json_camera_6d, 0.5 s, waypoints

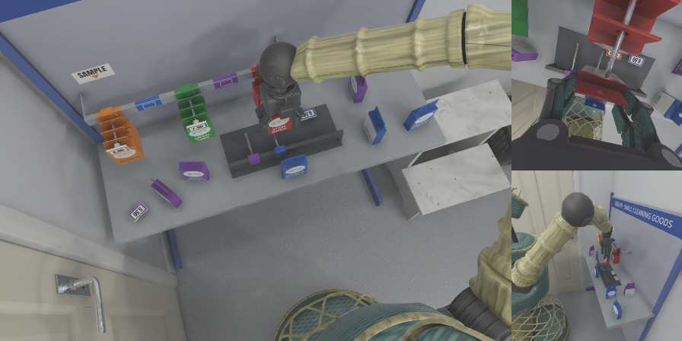R 60 -128 1012, 5 34 94, 95 -29 6, 69. Camera 1115, -5 -34 -94
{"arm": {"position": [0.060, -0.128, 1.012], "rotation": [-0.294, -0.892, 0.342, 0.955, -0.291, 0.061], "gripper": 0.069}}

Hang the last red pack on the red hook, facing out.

{"arm": {"position": [0.057, -0.139, 1.017], "rotation": [-0.295, -0.895, 0.336, 0.954, -0.295, 0.051], "gripper": 0.067}}
